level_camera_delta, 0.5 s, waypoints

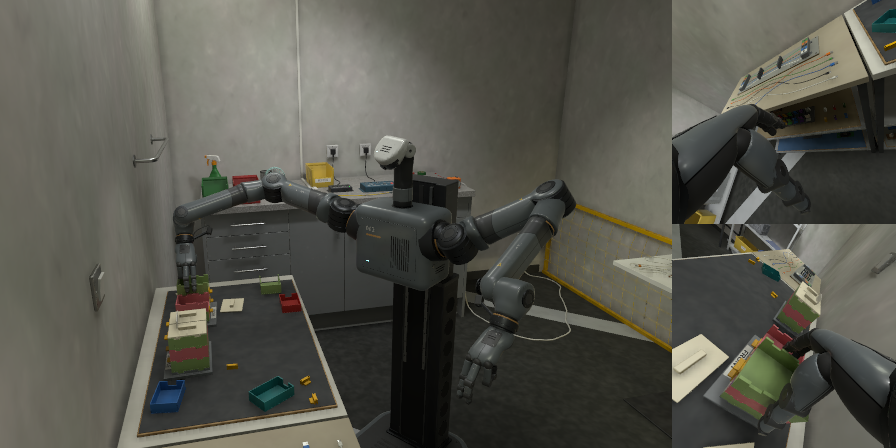R -520 731 1700, 0 100 0, 20 0 -98, 96, tips 17 -11 122, 29 106 124, 6 105 125, -13 40 66. L 321 706 1032, 0 100 0, 72 0 70, 96, tips 17 13 122, 29 -106 123, 6 -107 125, -13 -40 67. Base. Camera 1681, 0 29 96, 100 1 0

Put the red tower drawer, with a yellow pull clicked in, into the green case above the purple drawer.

R500490500t500499500i500499501m500499500r500500500 L500500500t500500500r500500500 B500500500
